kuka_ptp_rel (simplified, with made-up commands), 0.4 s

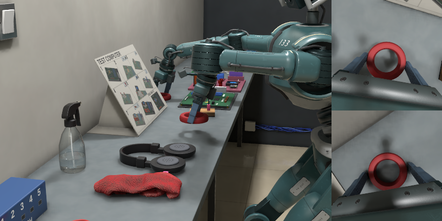R joints 87 58 -99 55 -92 65 -155, 576 -547 19, 26 -13 -96, -43 -90 1, 110. L joints 96 12 -99 109 76 -81 91, 402 -34 66, 30 -4 -95, -15 -99 0, 99. Torso joints 327. Base. Camera 348 1564 510, 9 -96 -26, -100 -9 -1

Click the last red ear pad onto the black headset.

R: PTP_REL {A1 -0.13, A2 0.01, A3 -0.02, A4 -0.03, A5 0.03, A6 -0.16, A7 -0.03}
R: GRIP(80.0)
L: PTP_REL {A1 0.09, A2 -0.01, A3 0.14, A4 0.01, A5 0.13, A6 -0.12, A7 -0.02}
L: GRIP(80.0)
